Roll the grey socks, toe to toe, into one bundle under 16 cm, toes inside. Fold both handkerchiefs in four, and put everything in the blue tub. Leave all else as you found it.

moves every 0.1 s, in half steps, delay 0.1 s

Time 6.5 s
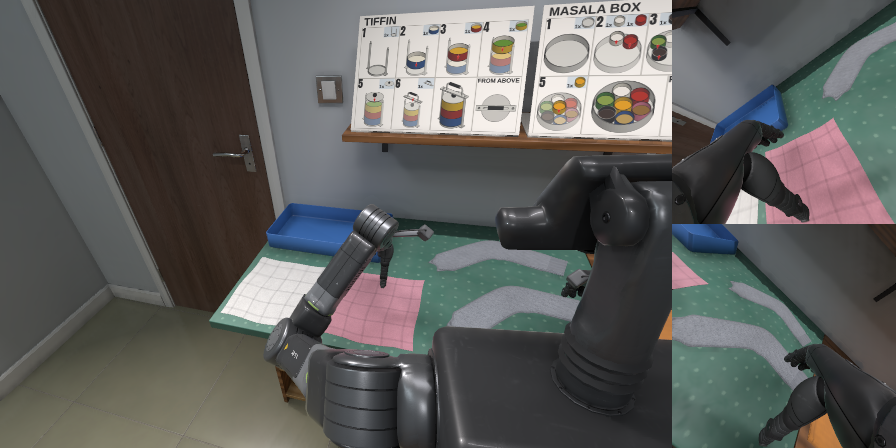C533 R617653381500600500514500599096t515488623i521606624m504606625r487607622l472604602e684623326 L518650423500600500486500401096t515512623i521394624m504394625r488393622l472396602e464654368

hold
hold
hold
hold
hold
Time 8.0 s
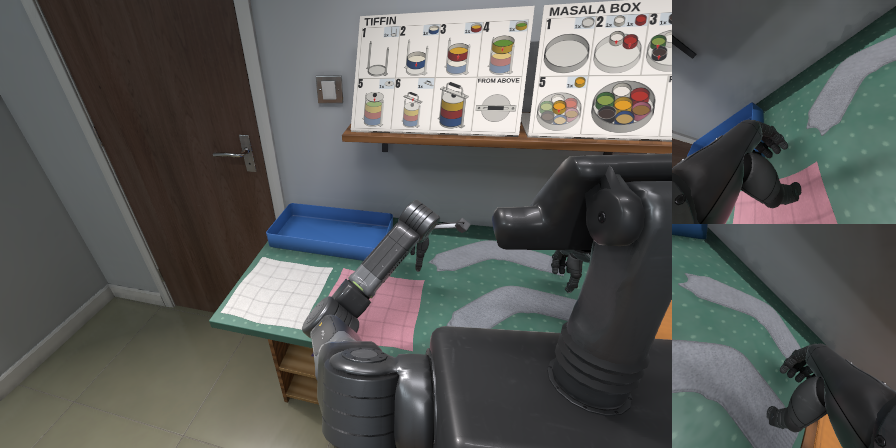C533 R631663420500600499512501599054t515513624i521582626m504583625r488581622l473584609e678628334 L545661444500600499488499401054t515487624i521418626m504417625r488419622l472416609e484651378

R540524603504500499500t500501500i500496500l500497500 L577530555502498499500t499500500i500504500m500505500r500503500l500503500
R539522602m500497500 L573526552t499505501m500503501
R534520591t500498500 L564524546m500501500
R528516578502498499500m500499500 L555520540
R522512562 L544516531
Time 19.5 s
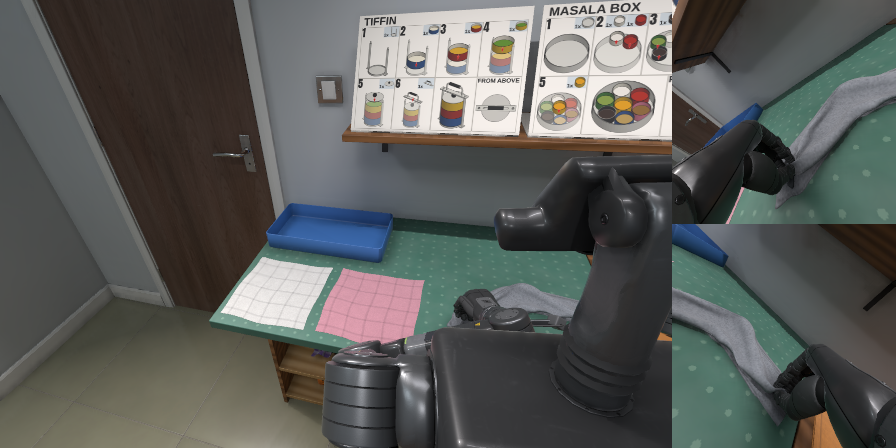C533 R644676402498594534494466594000t515537623i521552625m503553625r486556623l470557611e690622299 L572676401498594534506534406000t516462623i523446626m503447625r487445623l470441611e501668365

R497466492492498498500t500474501i499527499m501524499r501522498 L498466494493500500500t499527501m501479499l502481499e524504493
R493444486486496497500t500487500m501512499r502512498l502510498 L498442489486500500500t500513500i498487499m500489499r502488498l502490498e560534449
R476438485485482496500t500496500l501504499 L490440492483500499500m500495499e567542431
R459456489487470494500 L483458499487502499500e555532442
R449474495491460494500 L481474508493502500500e526514473
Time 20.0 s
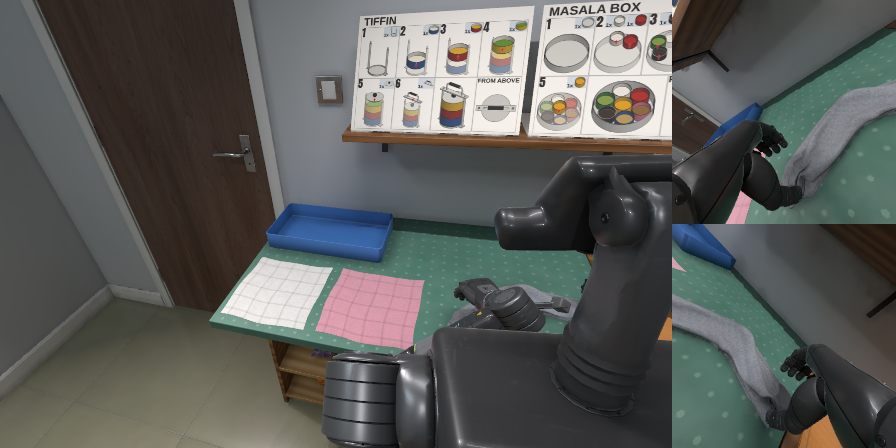C533 R641667399498596527487473595060t515509624i521584625m504584626r488585622l472586609e690618299 L571666399499597525505525403060t515491624i521416626m504416625r488415622l472414609e509672358

R446488502494458494500 L483484511e512506489
R447494504497458495500 L486490512498500501500
R445494503497458495500 L486490512498502501500
R446494502498458494500 L484490513
R446496502498458494500 L482492512497502499500
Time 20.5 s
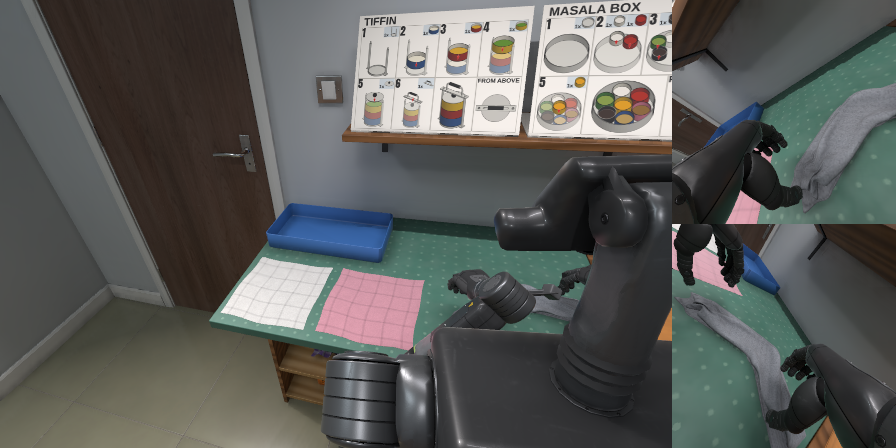C533 R628664399494598521454479586060t515509624i521584625m504585626r488585622l472587609e689620305 L568663402499598522503522403060t515491624i521416626m504416625r488415622l472413609e512674355

R446496502499458496500 L482492512497502499500
R446494502498460497500 L484490513497502499500
R446494502497460495500 L484490513497502499500
R446494502497458495500 L484490513
R446496502497458495500 L483490514497502499500e487492513
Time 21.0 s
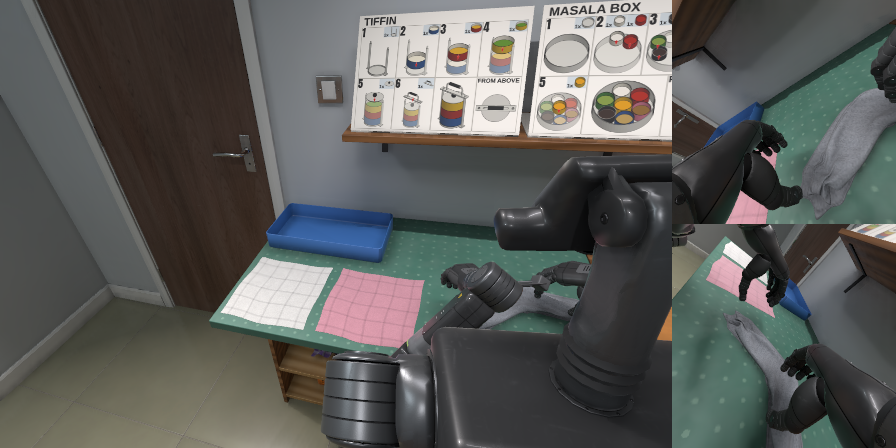C533 R616664400492598516426483565060t515509624i521584625m504585626r488585622l472587609e687625316 L564661405499598520502520402060t515491624i521416626m504416625r488415622l472413609e510673357

R446494502498458494500 L483490514
R443494501498458494500 L482492512498502501500
R445494500498458494500 L483492511498502501500
R446494502496460493500 L483490511497502499500
R446494502496460493500 L484490513497502499500
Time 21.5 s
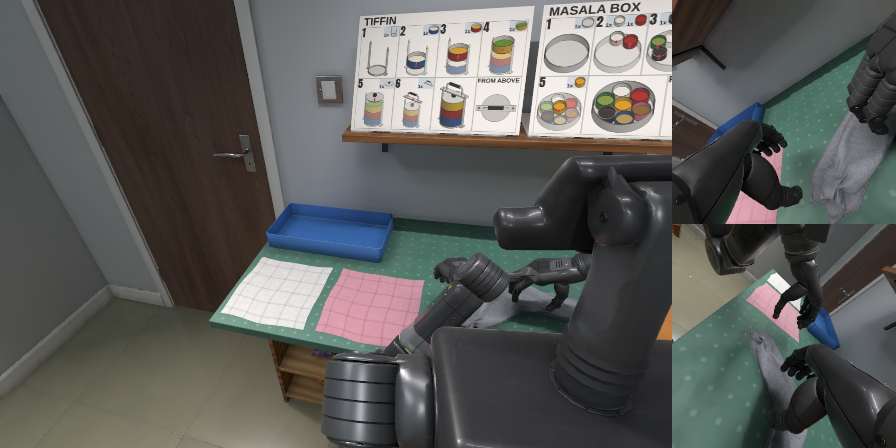C533 R604663400492599512409488539060t515509624i521584625m504585626r488585622l472587609e680629330 L561660408499598518501518402060t515491624i521416626m504416625r488415622l472413609e508672359

R445494503497458495500 L483490514497502499500
R445496500497458495500 L482490512497502499500
R445496500497460495500e454498561 L483490511497502499500
R445494500498460494500 L483490511498502501500
R445494500498458494500 L484492513498502501500
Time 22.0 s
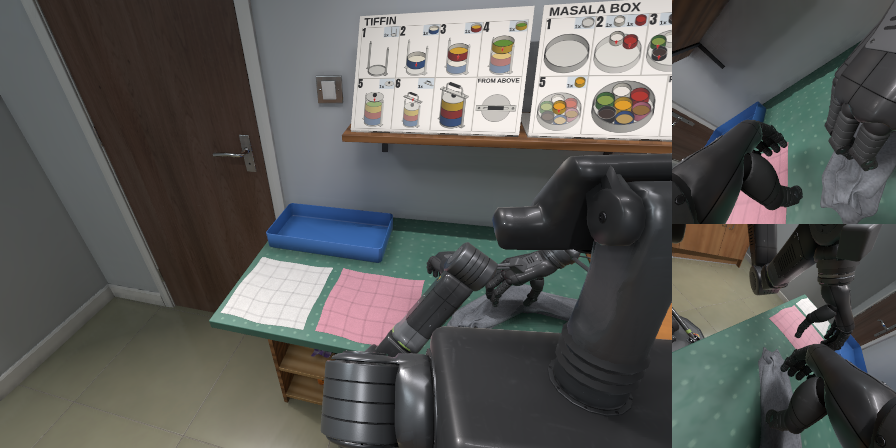C533 R590662401494600505400493502060t515509624i521584625m504585626r488585622l472587609e670631345 L557658412500599515499515401060t515491624i521416626m504416625r488415622l472413609e506670361

R446494502497458492500 L482492512497502499500
R443496501496460493500 L482490512497502499500
R443496501497460492500 L481488515497502499500
R443504497497462492500 L471484524496504501500e468480528
R443510494499468491500 L458478538493506500500e442462546
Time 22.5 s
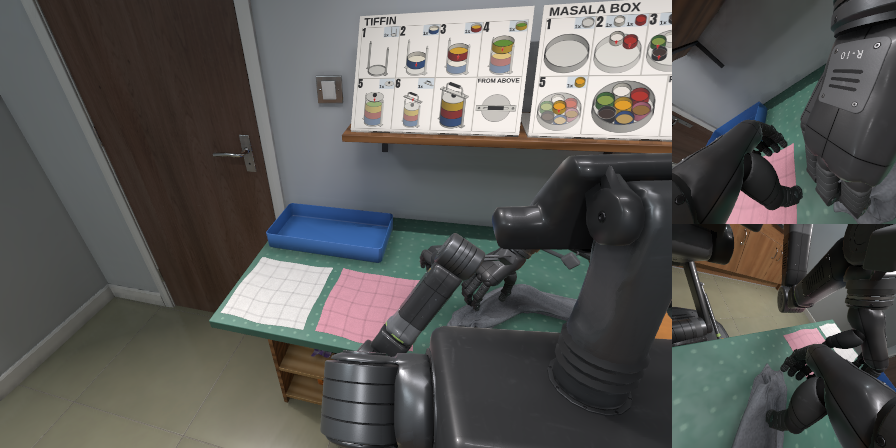C533 R577662401498600502405499468060t515509624i521584625m504585626r488585622l472587609e656630359 L553656415500599513497513401060t515491624i521416626m504416625r488415622l472413609e504669363

R451518492501478490500 L437470554491508501500e416444558
R459522489503488491500 L428462565488510501500e416438554
R470524487504496492500 L427462563488510501500e436446540
R477524487504498492500 L438466555490508499500
R485520488503500493500 L451474542490506499500
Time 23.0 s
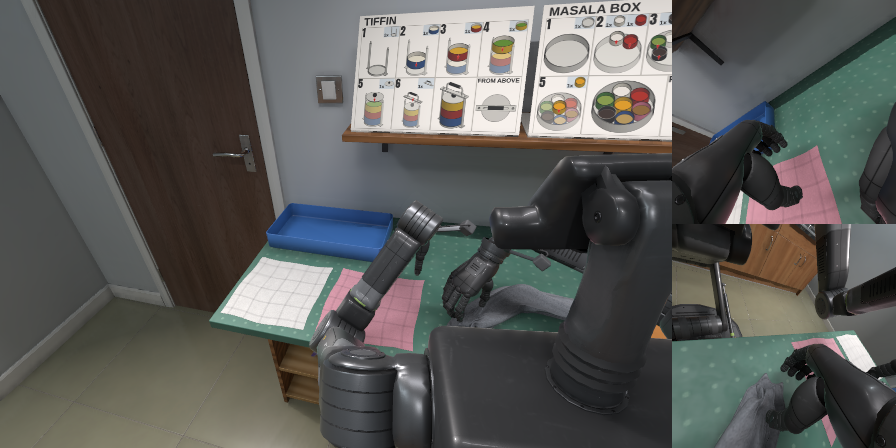C533 R567667400505600502411506455060t515509624i521584625m504585626r488585622l472587609e644630366 L539649427500600505490505401060t515491624i521416626m504416625r488415622l472413609e488657374

R489514491504500495500 L463480532493506500500
R494506494 L479486519
hold
hold
L501498497
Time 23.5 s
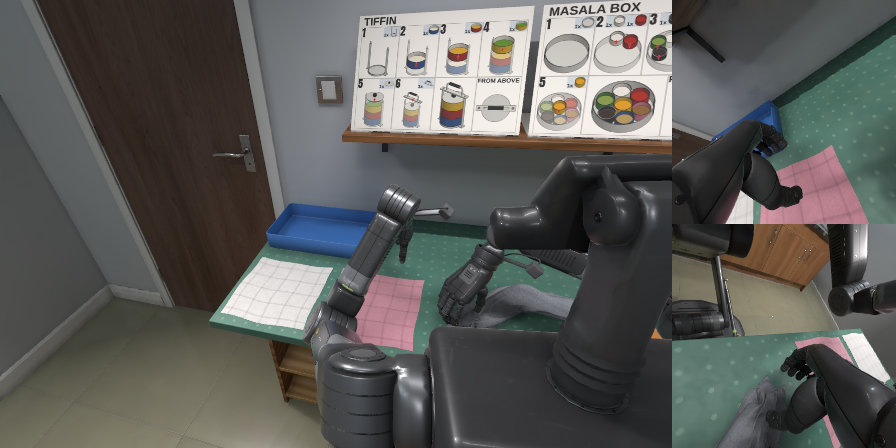C533 R565670398509600505411510455060t515509624i521584625m504585626r488585622l472587609e643631367 L531645435500600500486500401060t515491624i521416626m504416625r488415622l472413609e484652377

hold
hold
hold
R502498496 L502498496
hold
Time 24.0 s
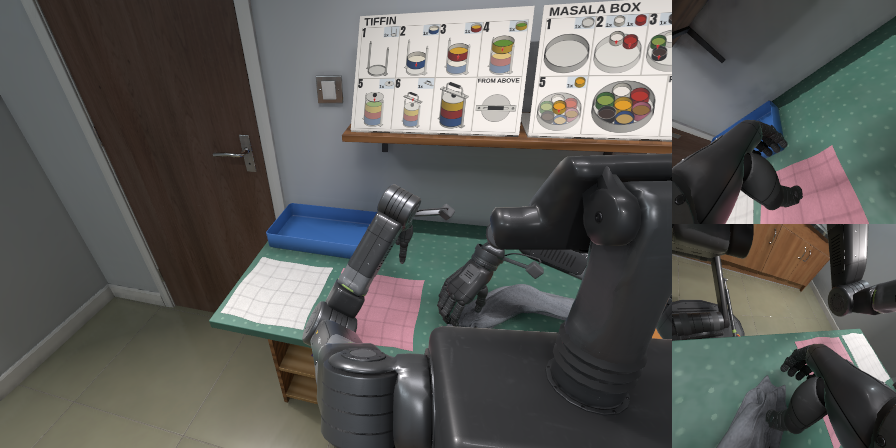C533 R565670398508600505411510455060t515509624i521584625m504585626r488585622l472587609e643631367 L531645435500600500486500401060t515491624i521416626m504416625r488415622l472413609e484652377

hold
hold
R500520500
R500538500
R499546498499500498500
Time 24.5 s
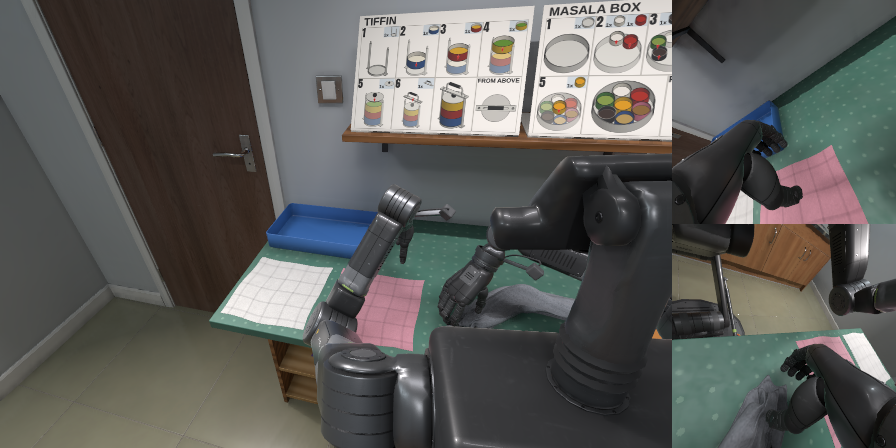C533 R565672398509600505411510455060t515509624i521584625m504585626r488585622l472587609e643632366 L531645434500600500486500401060t515491624i521416626m504416625r488415622l472413609e484653377

R499536498
R499522498
R501508497
hold
hold
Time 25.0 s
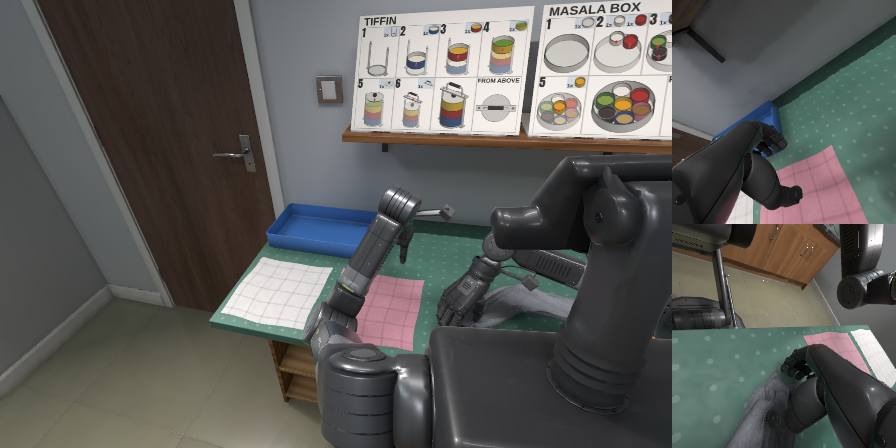C533 R565679398509599504411510455060t515509624i521584625m504584625r488585622l472587609e642635365 L531645434500600500486500401060t515491624i521416626m504416625r488415622l472413609e484653377

R503500501t500506500i500495500m500495500r500495500l500495500
R504500499e503494501
R506500501i500495500r500495500l500496500
R507500500t500504500i500495500m500495500r500495500l500496500
R506500501t500504500i500495500m500495500r500495500l500495500
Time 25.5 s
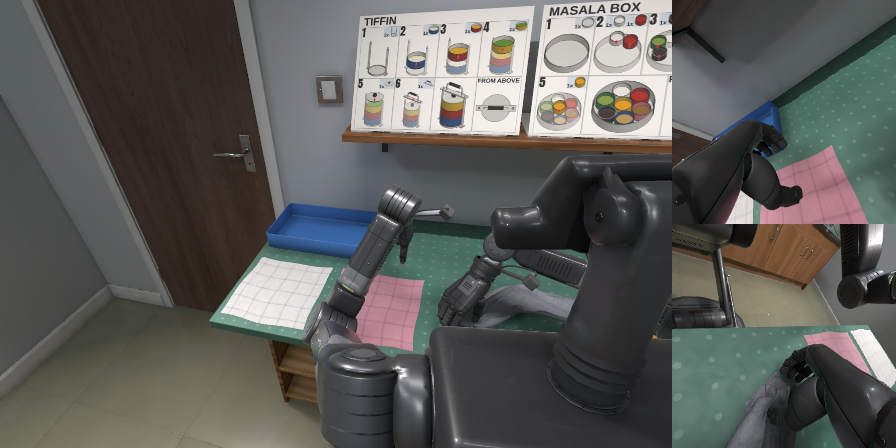C533 R566679398509600504411510455051t515514624i521579625m504580625r488580622l472581609e643635365 L531645434500600500486500401060t515491624i521416626m504416625r488415622l472413609e484652377

R508502502t500504500i500495500m500495500r500495500
Rt500504500i500495500m500495500r500494500l500496500
R508502502t500504500i500495500m500495500r500494500l500495500
Rt500504500i500494500m500495500r500494500l500495500
R508502502t500504500i500494500m500495500r500494500l500495500
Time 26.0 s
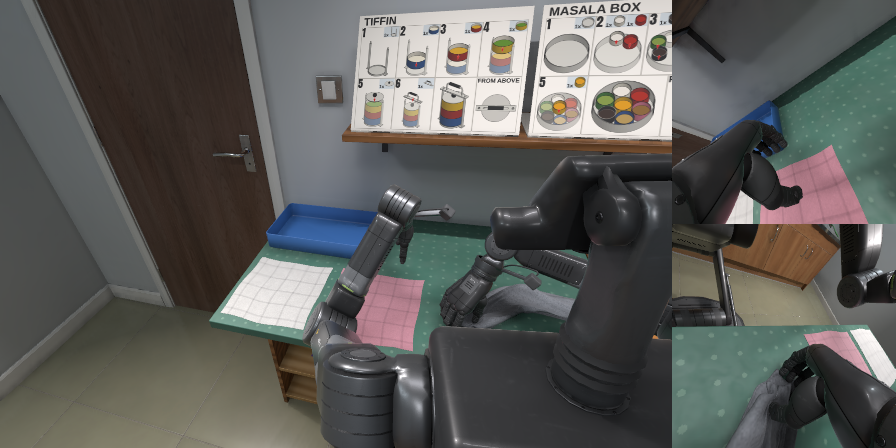C533 R567679399509600504411510455040t515519625i521576626m504573625r488572622l472575609e643635365 L531645434500600500486500401060t515491624i521416626m504416625r488415622l472413609e484652377

R508504502t500505500i500493500m500495500r500494500l500495500
R509504503t500505500i500493500m500495500r500494500l500495500
R509504503t500505500i500492499m500495500r500494500l500495500
R509506503t500505500i500491499m500495500r500494500l500494500 L502498499
R511506502t500505500i500491499m500495500r500494499l501494500
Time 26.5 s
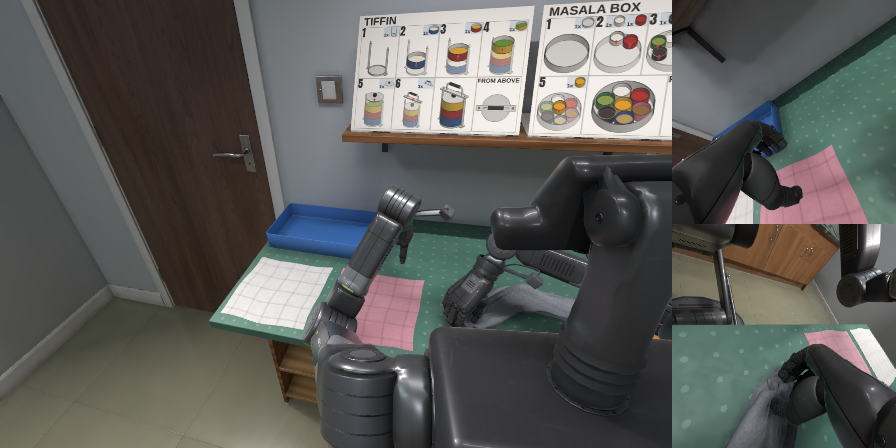C533 R568679400508600504411509455028t515526625i521572626m504565625r488562622l472567609e644635365 L531645434500600500486500401060t515491624i521416626m504416625r488415622l472413609e484652377

Rt500505500i500493500m500494500l501494500
R511506502t500506500m500494500
Rt500506499i500492499
Rt500506500i500490499
Ri500489499
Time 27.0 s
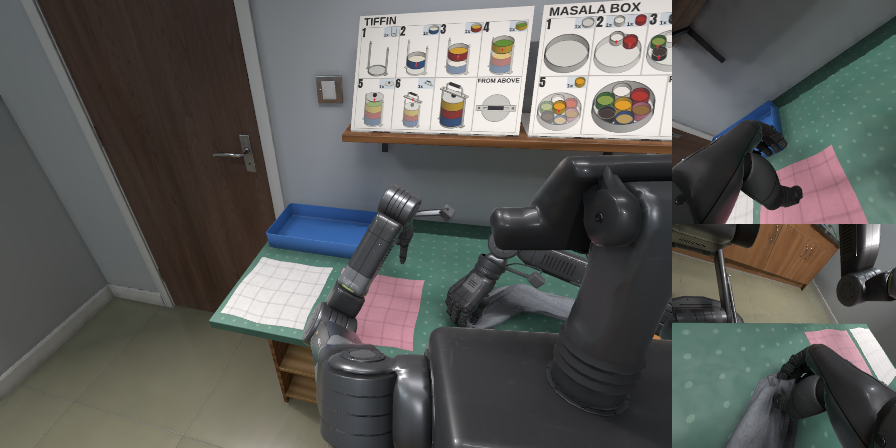C533 R569679400508600504411509455013t515534625i521566626m504557626r488557621l473559609e644635365 L531645434500600500486500401060t515491624i521416626m504416625r488415622l472413609e484652377

Rt501507498i500493498m500497499r500498500l500498500
Rt502523491i499484494m500491497r500494500l500494500
Rt503528488i499482493m501490496l500494500
Rt502518492i499490496m501493497
Rt502513495i499492497m501495498
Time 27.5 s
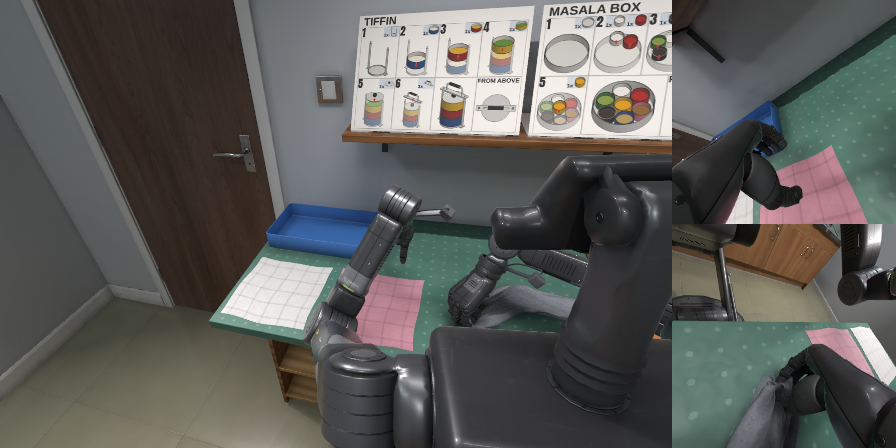C533 R569679401509600504411510455000t515542623i521557625m504553625r488551621l473553609e644635364 L532645434500600500486500401060t515491624i521416626m504416625r488415622l472413609e484653377

Rt501509496i499494498
Rt501506498i500495499m500496499
Rt501504499i500496499m500497499
Rt500503499i500497499
R507488500496502505500t501508497i500495498m500496499
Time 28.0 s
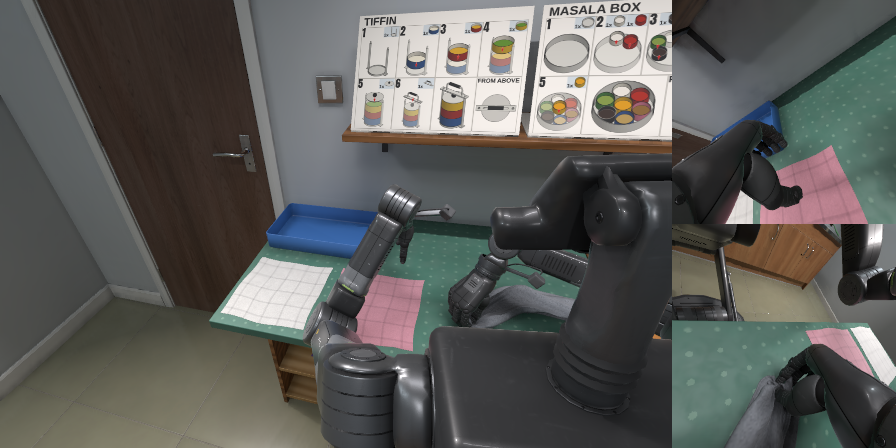C533 R569679400509600505411510455000t515541623i521557625m504553625r488551621l473552609e644635364 L531645434500600500486500401060t515491624i521416626m504416625r488415622l472413609e484652377

R517460503493502514500t502517493i499490496m500494497
R529440512488500525500t503521491i499488496m500493497
R542438520485500532500
R553452525481500537500i500488495r500499500
R559468528480500539500t502520491i500487495m501493497l500499500
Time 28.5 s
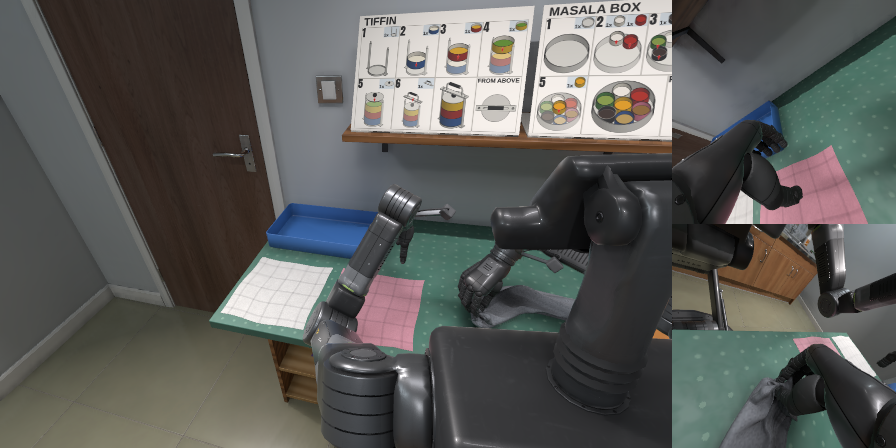C533 R575669403492600496411491455000t516543623i520557625m503552625r488551621l473552609e648634363 L532645434500600500486500401060t515491624i521416626m504416625r488415622l472413609e484652377

R562484528482500538500
R563496530481500537500t502520491r500499500
R563510530482500534500i498486495l500499500
R559520528483500533500
R553528525487500528500m501493496
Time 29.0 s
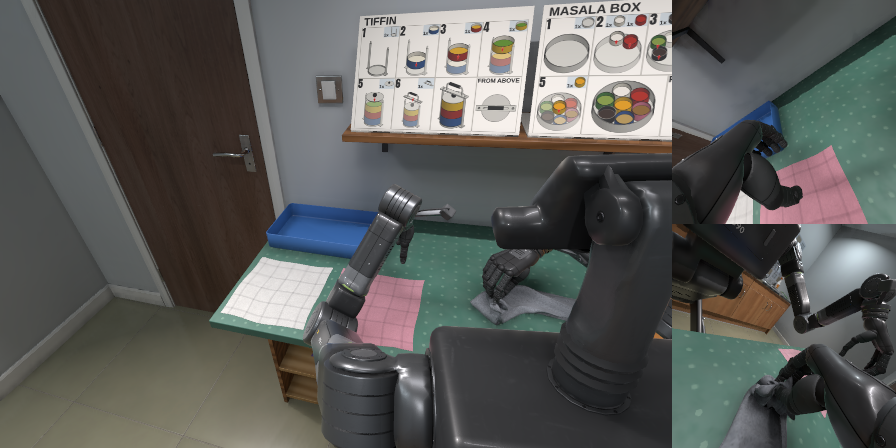C533 R589667410461590480419457460000t516543623i521558626m504552625r488549621l472551609e649637360 L532645434500600500486500401060t515491624i521416626m504416625r488415622l472413609e484652377

R542532520490500521500
R527526511493500512500i500485494
R512512504496500505500
hold
hold
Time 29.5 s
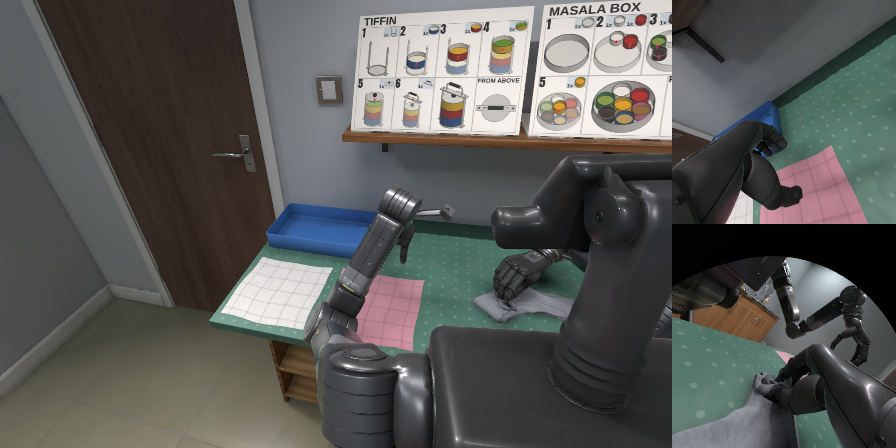C533 R596673414449582474426443463000t517543623i522558626m504552625r488549621l472551609e643639363 L532645434500600500486500401060t515491624i521416626m504416625r488415622l472413609e484652377

hold
Ri498486495
R499496498t500508496i499495497m500502499r499508502l498508502
Rt499484501i499513500m499514500r499519502l497520502
R502492499502500499500t498468502i500525500m500526501r500530501l500533500
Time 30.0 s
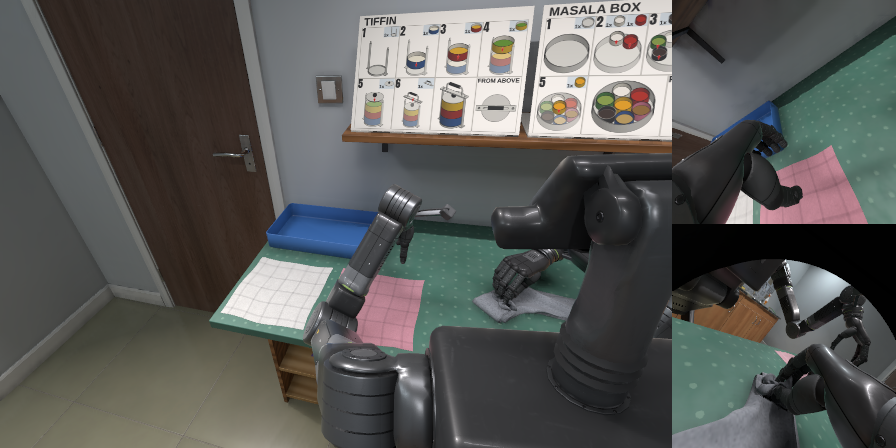C533 R596673414450583474426444463000t517543623i521558626m504553625r488551622l472552610e643638363 L532645434500600500486500401060t515491624i521416626m504416625r488415622l472413609e484652377

R508476502505500489500t499464502i500527500m500529500r501522499
R515458504510500479500t499478501i500515500m500519500l502515498e527468501
R511450502515500471500r500509499l502505498e537460497
R501454497517500467500t500499500
R487466492518500466500
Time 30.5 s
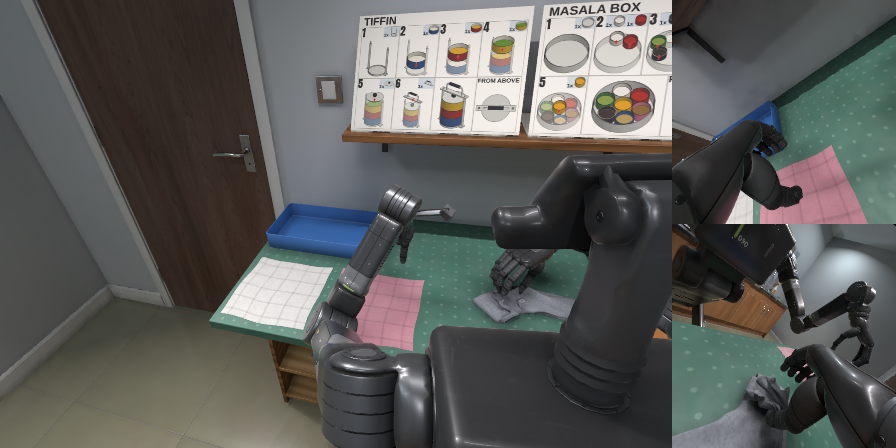C533 R599666415462591481419457460061t515508625i521585626m504584626r488582622l472586609e647634363 L532645434500600500486500401060t515491624i521416626m504416625r488415622l472413609e484652377

R478476488519500463500r500501500l500501500
R471488485519500463500
R467494483517500465500
R463500481517498465500
R462508479517498467500
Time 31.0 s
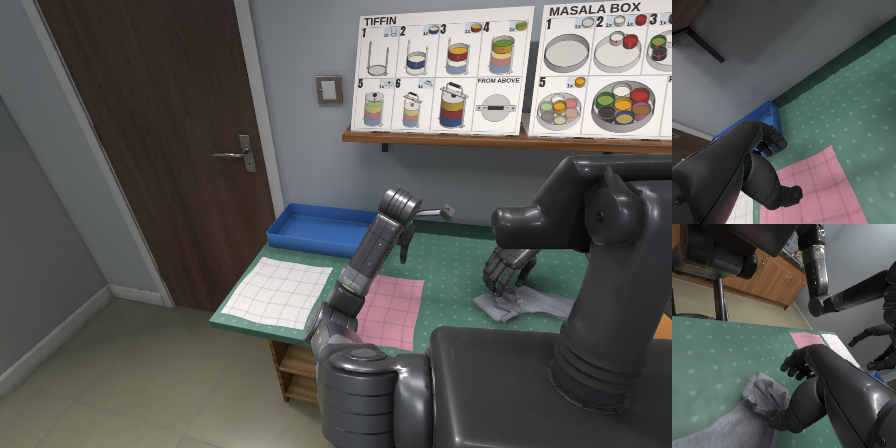C533 R594663413492600495411490455060t515509625i521584626m504584626r488585622l473587609e652628362 L532645434500600500486500401060t515491624i521416626m504416625r488415622l472413609e484652377

R461518478516500470500
R462528479512500475500e491494508
R467528483510500479500
R474524486509500484500
R486512490
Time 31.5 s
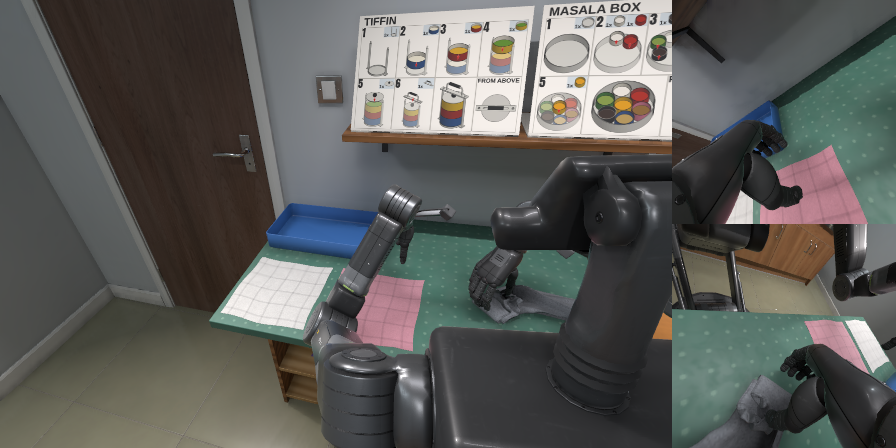C533 R586668409515599507412516455060t515509625i521584626m504584626r488585622l473587609e651626364 L532645434500600500486500401060t515491624i521416626m504416625r488415622l472413609e484653377

hold
R501500497500500500500
R500498500
hold
hold
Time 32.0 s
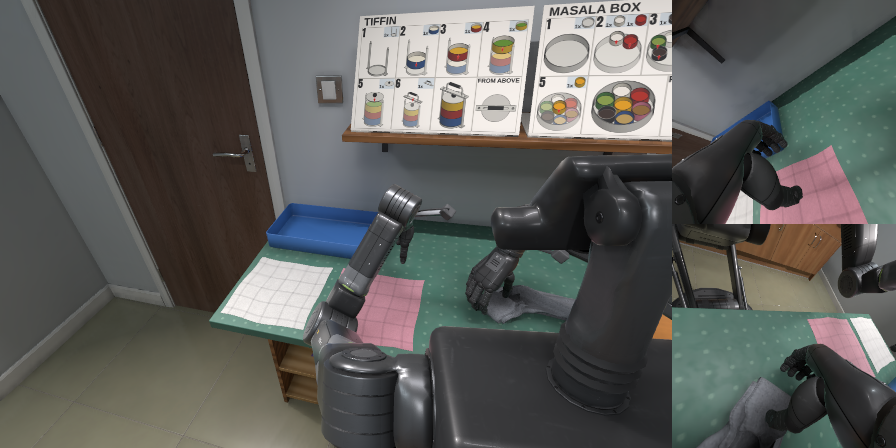C533 R585670408517598508412519456060t515509625i521584626m504584626r488585622l473587609e650626364 L532645434500600500486500401060t515491624i521416626m504416625r488415622l472413609e484653377

hold
R501498497
R501508497
R501528497
R499542498
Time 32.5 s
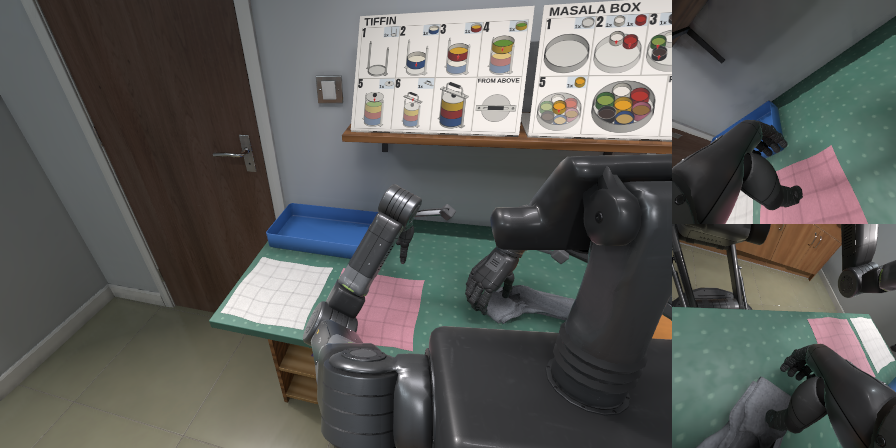C533 R585671408517598508412519455060t515509625i521584626m504584626r488585622l473587609e650626364 L532645434500600500486500401060t515491624i521416626m504416625r488415622l472413609e484653377

R499542498
R499528498501500502500
hold
R501502497
hold
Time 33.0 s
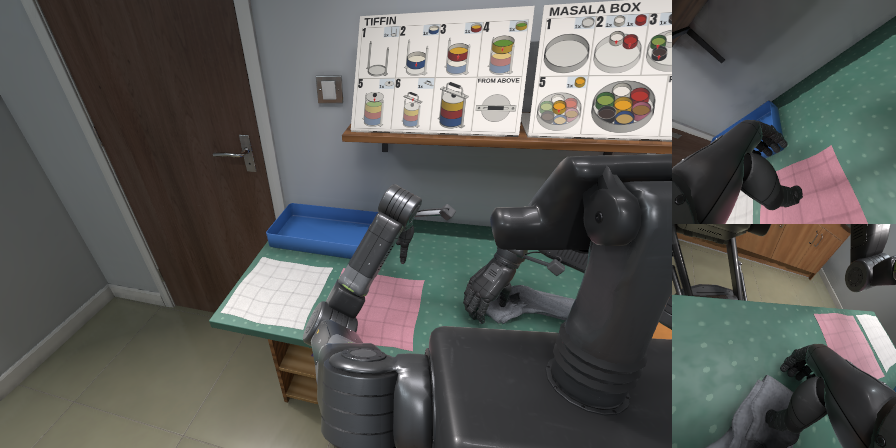C533 R585678408516598508412518456060t515509625i521584626m504584626r488585622l473587609e650630363 L532645434500600500486500401060t515491624i521416626m504416625r488415622l472413609e484653377

hold
hold
R504500499t500504500i500496500m500495500r500495500l500495500
R507502503
R509502503t500504500m500495500r500495500l500495500
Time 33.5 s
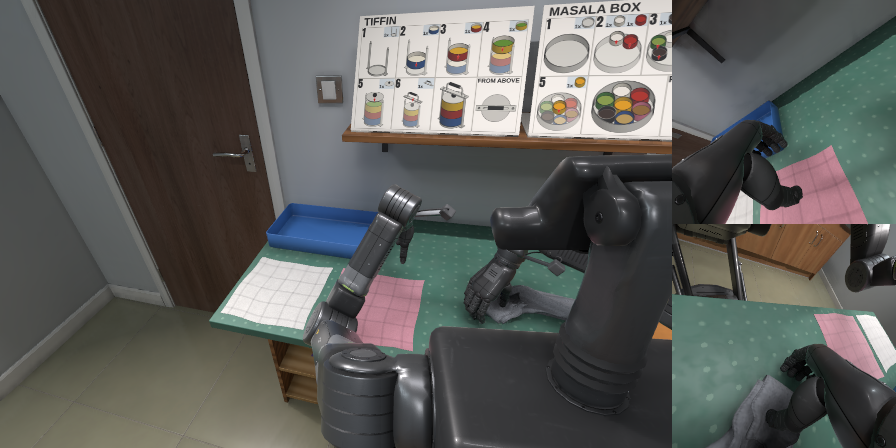C533 R585678408516598508412518455057t515511625i521584626m504582626r488582622l473584609e650631363 L531645434500600500486500401060t515491624i521416626m504416625r488415622l472413609e484653377

R511502502t500504500i500495500m500494500r500495500l500495500
R512504504t500504500m500494500r500495500l500495500
R512504504t500504500m500494500r500495500l500495500
R512504504t500504500m500494500r500494500l500495500
R515504504t500504500m500494500r500494500l500495500
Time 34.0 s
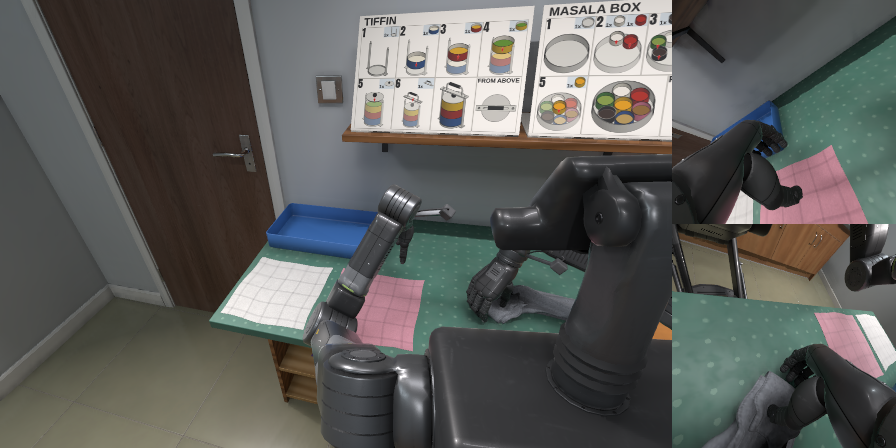C533 R587678409515599508412517455047t515516625i521583626m504573626r488575622l473576609e650631363 L531645434500600500486500401060t515491624i521416626m504416625r488415622l472413609e484653377

R515506504t500504500m500494500r500494500l500495500
R515506504t500505500m500494500r500494500l500495500
R512508504t500505500m500494500r500494500l500495500
R515508504501500497500t500505500i500496500m500494500r500494500l500495500
R515508504t500505500i500501500m500494500r500494500l500495500
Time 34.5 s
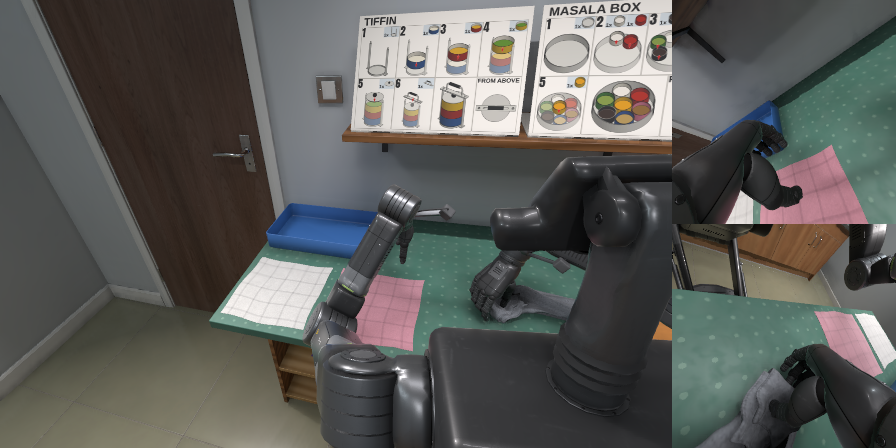C533 R589678410515599508412517455036t516523625i521585626m504563626r488565622l472568609e651630363 L531645434500600500486500401060t515491624i521416626m504416625r488415622l472413609e484653377

R518510505t499505500m500494500r500494500l500495500
R518510505t499505500i499500500r500495500l500495500
R515512504t500505500i500499500l500495500
R515512504t500505499i500498500
R515512504t500505500
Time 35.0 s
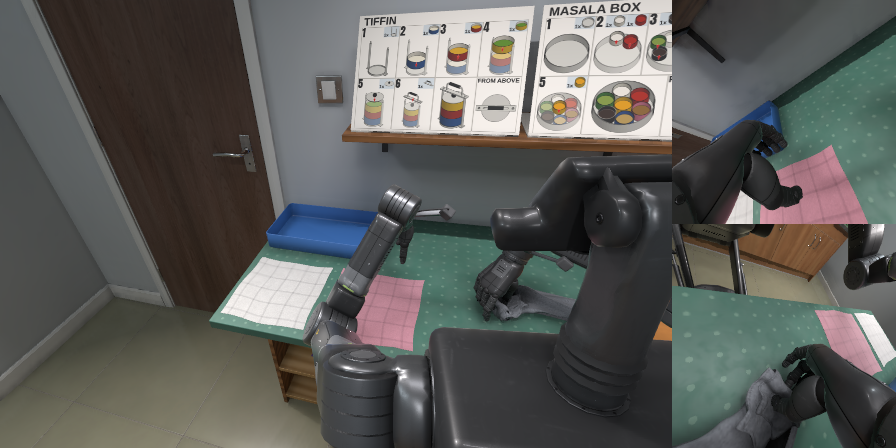C533 R591678411514599507412516455030t515530625i521594625m504557626r488557622l472560609e651630362 L531645434500600500486500401060t515491624i521416626m504416625r488415622l472413609e484653377

Rt500504500
Rt500504500i499494501m500499499
Rt500506498i499490502m500496499r500510500l500509500
Rt502523490i499480501m500491496l500510500
R507512500t505537480i499470500m501487494
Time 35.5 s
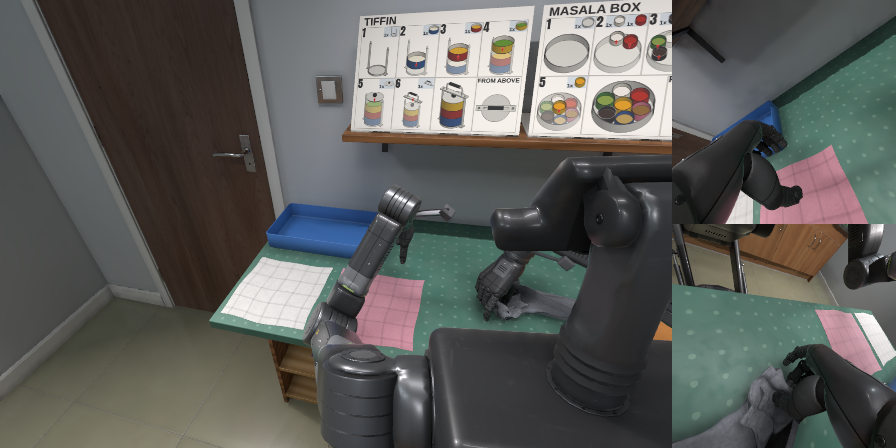C533 R592678412514599507412516455026t515536624i521597624m504557626r488562622l472564609e651630362 L531645434500600500486500401060t515491624i521416626m504416625r488415622l472413609e484653377

Rt505537478i499467499m501486493
Rt503528482
Rt500518489i500483497m501481492r500497499l500497500
Rt499512493
Rt498511494i500482497m502487495r500496500l500496500
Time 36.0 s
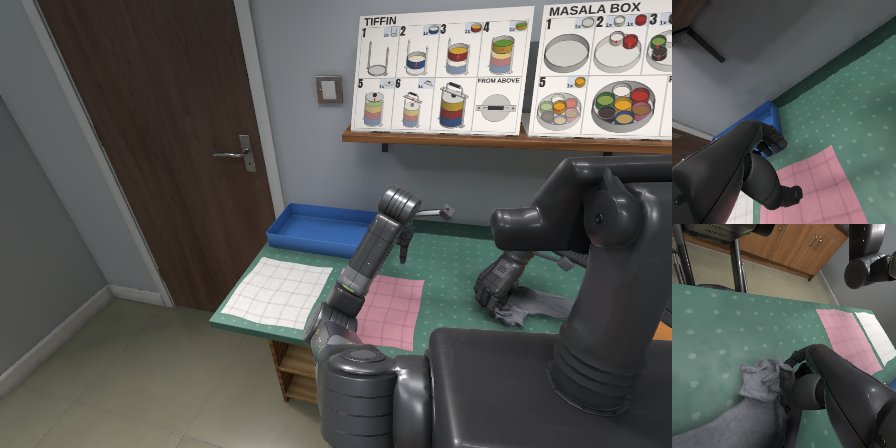C533 R592679412514599507412516455000t522563611i520577625m503551624r488567622l472568609e651630362 L531645434500600500486500401060t515491624i521416626m504416625r488415622l472413609e484653377

Rt498512493i500481496m502491496r500496500l500496500
hold
Rt495512493r500498500
hold
Rt494508496i500483497m499493497r500499500
